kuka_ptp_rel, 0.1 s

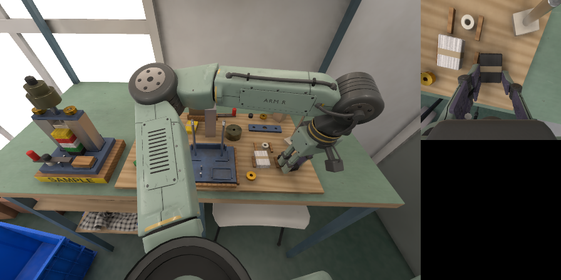R joints -3 106 76 122 -103 -97 -116, 447 -342 40, 16 -1 -99, -9 -100 -1, 39. Torso joints 607. Base. Head -17 47. Camera 232 -24 456, 65 -20 -73, -30 -95 0

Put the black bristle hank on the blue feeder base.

PTP_REL {A1 0.00, A2 0.22, A3 -0.49, A4 -0.24, A5 -0.42, A6 -0.33, A7 0.12}
GRIP(35.9)
